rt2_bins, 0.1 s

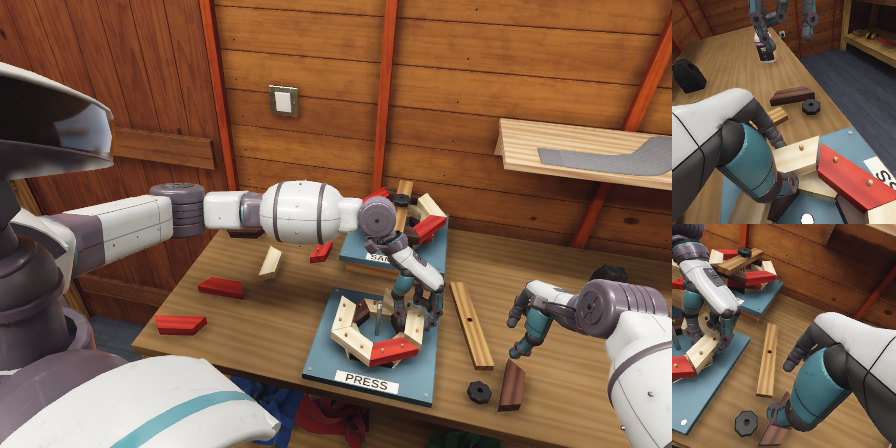R 645 -313 180, -11 23 -97, 91 42 0, 32, tips 22 21 153, 22 94 155, 9 54 92. L 638 -114 81, -31 -14 -94, -43 90 1, 19, tips 21 -30 153, 23 -83 155, 9 -56 78. Base. Camera 3 -376 839, 63 49 -60, 62 -78 1

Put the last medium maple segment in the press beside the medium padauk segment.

0 128 128 128 128 128 128 185 128 128 128 128 128 128 128 128 128 128 129 127 128 128 128 246 128 128 128 128 128 128 128 128 128 128 128 128
